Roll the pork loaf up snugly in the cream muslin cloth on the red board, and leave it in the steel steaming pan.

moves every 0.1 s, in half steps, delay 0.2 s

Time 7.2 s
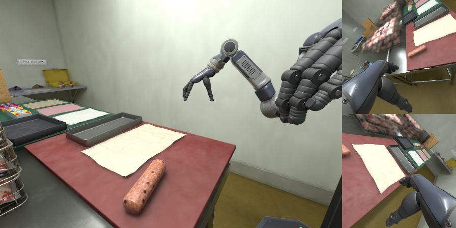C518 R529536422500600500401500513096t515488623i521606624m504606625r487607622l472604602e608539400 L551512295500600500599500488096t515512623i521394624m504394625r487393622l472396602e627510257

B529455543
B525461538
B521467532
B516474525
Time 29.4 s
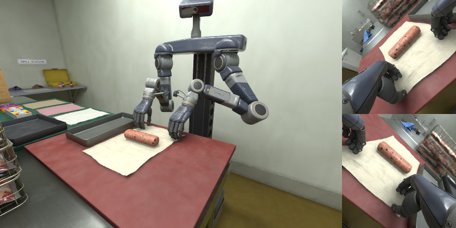C518 R466577442500600500456500410035t515521624i521571625m504571625r488571622l472574609e493572526 L508577415499600500568500573036t515479624i521428625m504429625r488430622l472428609e599554424

R497506500t501505500i500494500m500495500r500495500l500495500 L498504499t500496500i500506500m500504500r500505500l500505500
R497506500t501505500i500494500m500495500r500494500l500494500 L498504499t500496500i500506499m500504500r500505500l500505500
R497506500t500505500i500494500m500495500r500494500l500494500 Lt500496500i500507499m500504500r500505500l500505500
R499506502502500501500t500505500i500493500m500495500r500494500l500494500 L500504500500500500500t500496500i500506500m500504500r500505500l500505500
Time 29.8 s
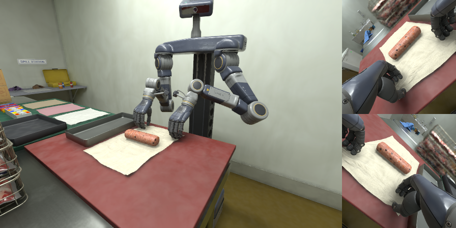C518 R466577442500600499456500410025t515525624i521566626m504563625r488564622l472567609e493572525 L507577415499600499568501573025t515475624i521434626m504434625r488437622l472435609e599554424

R497506503t500505500i500493499m500495500r500494500l500494500 L498504499t500495500m500504500r500505500l500505500
R499506502500500500500t500505500i500493499m500495500r500494500l500494500 Lt500495500i500504500m500504500r500505500l500505500
R497508500500500500500t500505500i500493500m500495500r500494500l500494500 L497504500t500495500i500506500m500505500r500505500l500505500
Rt500505500i500495500m500495500r500494500l501494500 L498504499t501495500m500505500r500505500l501505500
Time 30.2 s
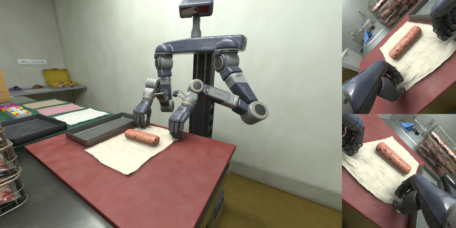C518 R466577441500600499456499410012t515531624i521559626m504557625r488556622l472559610e493572525 L507577414499600500568501573016t515471624i521441626m504439625r488443622l472442609e599554424

R497508500t500506500i500494499m500495500r500495499l501494500 L497504497t501494500i500506500m500505500r500505500l501505500
R497508500t500506500i500494499m500495500 Lt500495500i500506499m500505500r500505500l500505500
Rt500506500i500495499m500495500 Lt500495500i500506499m500505500
R497508500t501507498i500497499m500498499r500499500 Lt500494500m500505500
